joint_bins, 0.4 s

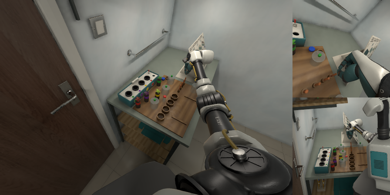R joints 48 44 53 33 -64 -4, 566 -649 129, 7 -3 -100, 92 -38 8, 0, tips 16 40 122, 17 54 123, 6 44 72, -10 41 64, -21 39 58. Torso joints 324. Base. Head -28 45. Camera 88 -45 623, 59 -33 -74, -47 -88 2

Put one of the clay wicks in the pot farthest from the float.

127 130 126 131 131 127 22 128 123 130 127 132 129 128 128 129 128 128 130 128 128 129 128 128 128 128 128 128
